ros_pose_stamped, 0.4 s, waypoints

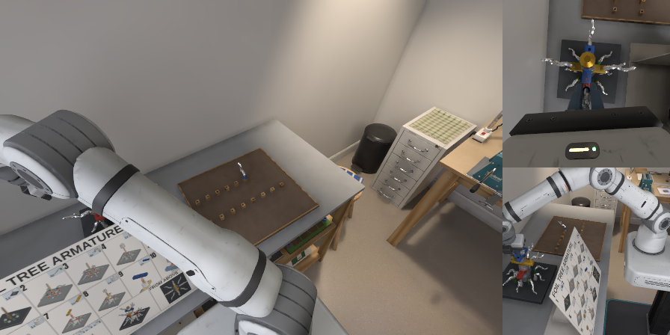R 642 277 223, 6 -40 -92, -99 -16 0, 13. Base. Camera -10 104 781, 57 -39 -72, -57 -82 0
pose: {position: {x: 0.6420, y: 0.2766, z: 0.2227}, orientation: {x: 0.745, y: -0.634, z: 0.155, w: 0.134}}
gripper: {position: 0.0134}
base: {forward: 0.0000, left: 0.0000, turn_left: 0.000}

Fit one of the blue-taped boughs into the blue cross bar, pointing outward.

pose: {position: {x: 0.6438, y: 0.2606, z: 0.2200}, orientation: {x: 0.745, y: -0.634, z: 0.155, w: 0.134}}
gripper: {position: 0.0124}
base: {forward: 0.0001, left: 0.0000, turn_left: 0.000}
